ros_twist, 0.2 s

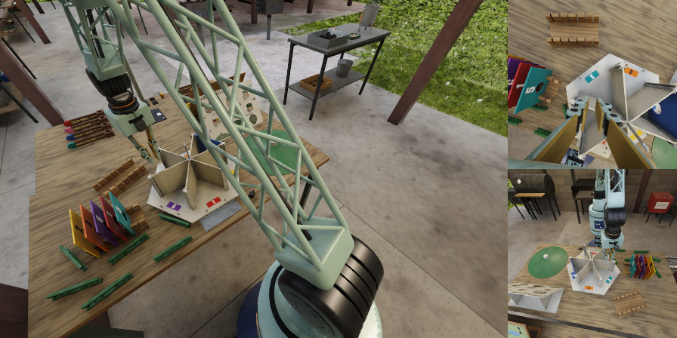R 792 143 249, 0 -1 -100, 26 -97 1, 18. Base. Camera 43 162 848, 53 -40 -74, -61 -80 0

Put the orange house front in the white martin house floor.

twist: {linear: {x: -0.047, y: 0.225, z: -0.017}, angular: {x: -0.01, y: 0.00, z: -0.24}}
gripper: {position: 0.018}
cmd_vel: {linear: {x: 0.000, y: 0.000}, angular: {z: 0.00}}
